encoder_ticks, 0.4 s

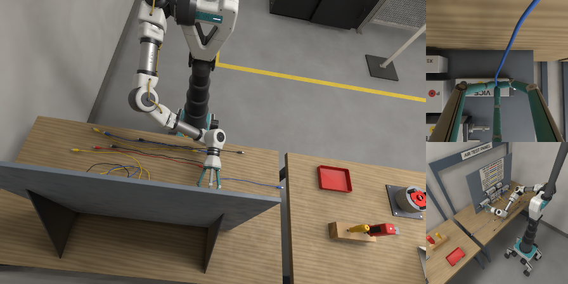R joints 64 4 -124 80 -13 -83 66, 674 116 917, 97 1 -25, 12 87 48, 1, tips 0 -9 200, 6 3 196, -5 3 196. Torso joints 456. Base. Camera 911 23 1964, -45 7 -89, -10 99 13
2776,2094,640,2955,1904,1103,2796,1,0,-9,200,6,3,196,-5,3,196,456,0,0,2048

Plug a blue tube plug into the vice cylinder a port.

2781,2090,647,2927,1910,1131,2794,6,0,4,196,-9,-10,188,11,-5,188,456,0,0,2048
